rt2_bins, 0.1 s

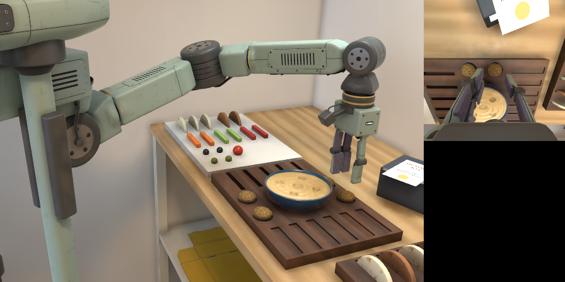R 620 -435 92, 0 0 -100, -52 -85 0, 43. Base. Camera -270 -729 517, 74 55 -38, 60 -80 2

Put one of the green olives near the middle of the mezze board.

0 128 139 141 128 128 132 200 128 128 128
